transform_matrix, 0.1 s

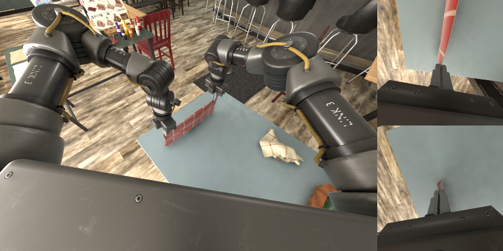R 657 -58 143, 12 -7 -99, -62 -78 -2, 3. L 394 160 145, -7 5 -100, -68 -73 1, 3. Base. Head 9 57. Camera 119 11 662, 53 8 -84, 15 -99 0
right matrix: 0.772 -0.625 0.116 0.657 -0.621 -0.780 -0.071 -0.058 0.135 -0.017 -0.991 0.143; gripper: 0.003
left matrix: 0.728 -0.683 -0.065 0.394 -0.681 -0.731 0.051 0.160 -0.082 0.008 -0.997 0.145; gripper: 0.003
base: 0.000 0.000 0.000
head: 0.150 1.001

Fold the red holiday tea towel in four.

right matrix: 0.771 -0.625 0.123 0.646 -0.623 -0.780 -0.062 -0.070 0.135 -0.029 -0.990 0.132; gripper: 0.004
left matrix: 0.721 -0.690 -0.065 0.383 -0.688 -0.724 0.051 0.148 -0.082 0.008 -0.997 0.134; gripper: 0.005
head: 0.148 1.001
